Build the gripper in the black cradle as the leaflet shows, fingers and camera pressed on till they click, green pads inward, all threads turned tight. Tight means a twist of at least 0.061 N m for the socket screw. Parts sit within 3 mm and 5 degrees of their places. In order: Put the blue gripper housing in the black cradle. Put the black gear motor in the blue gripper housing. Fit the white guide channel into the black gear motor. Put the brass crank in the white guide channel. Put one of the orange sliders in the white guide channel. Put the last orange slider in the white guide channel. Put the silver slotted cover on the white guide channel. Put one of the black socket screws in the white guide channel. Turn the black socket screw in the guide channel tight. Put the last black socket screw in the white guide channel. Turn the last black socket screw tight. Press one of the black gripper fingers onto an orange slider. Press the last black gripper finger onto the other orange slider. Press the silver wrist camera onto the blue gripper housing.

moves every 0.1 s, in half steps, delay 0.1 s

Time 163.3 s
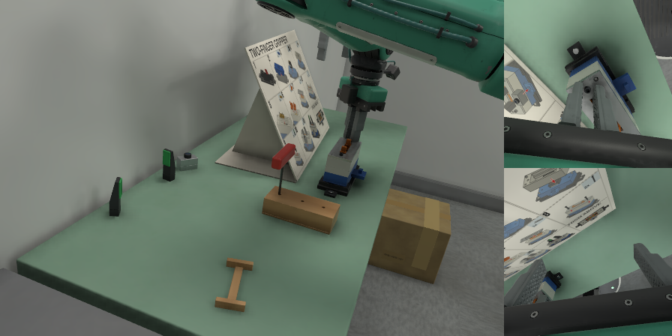C524 R559550552500600500567500574110e650510568 L567585491500600499551500414014e514501420

L501498498500380500500e502494504
L501498498500378500500
L503498499500378500500e504490505
L503500499503380499500
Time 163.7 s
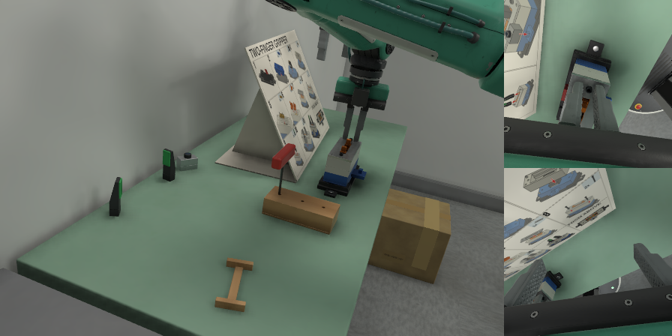C524 R559550552500600500567500574110e650510568 L567585491499600499599500485014e515499421

L501498498502380501500e503490502
L501498498500380500500
L501498498501378498500e505488503
L501498498503380499500
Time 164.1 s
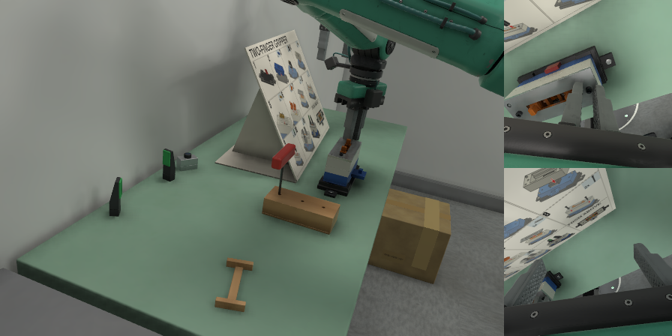C524 R559550552500600500567500574110e650510568 L567585491500600499575501566014e515497421

L501498498502380501500
L503498499500380500500e504492505
L501498498501378498500
L501498498502386501500e505488503
